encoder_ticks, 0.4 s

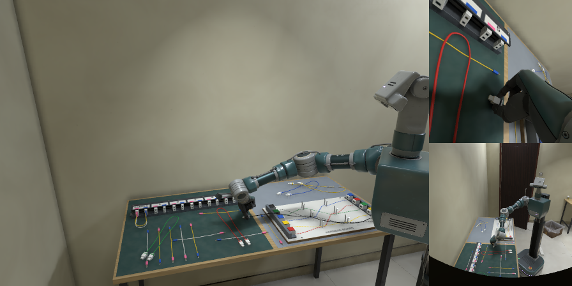R joints 75 9 -98 54 55 -100 110, 626 -97 16, -22 -10 -97, 41 -91 0, 2, tips 15 33 124, 16 57 125, 7 44 65, -10 41 58, -21 41 52. Torso joints 696. Base. Camera 89 929 745, 55 -78 -29, -82 -57 -2
2903,2148,929,2662,2672,915,3304,2,15,33,124,16,57,125,7,44,65,-10,41,58,-21,41,52,696,0,0,2048

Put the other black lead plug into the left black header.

2936,2197,926,2759,2684,910,3355,0,17,52,118,19,41,119,7,45,63,-11,42,56,-21,41,51,696,0,0,2048
